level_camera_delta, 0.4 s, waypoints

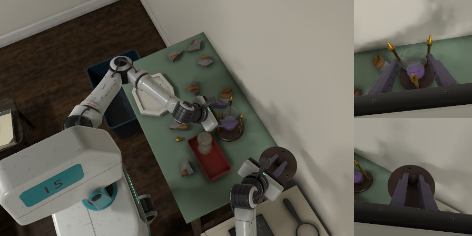R 238 1107 376, 53 63 57, 73 0 -68, 22. L 103 1242 621, 65 70 30, 42 0 -91, 70. Base. Camera 1370, -7 89 44, 100 8 0

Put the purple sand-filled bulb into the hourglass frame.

R480500530500500500478 L490480495500500500500 B500500500
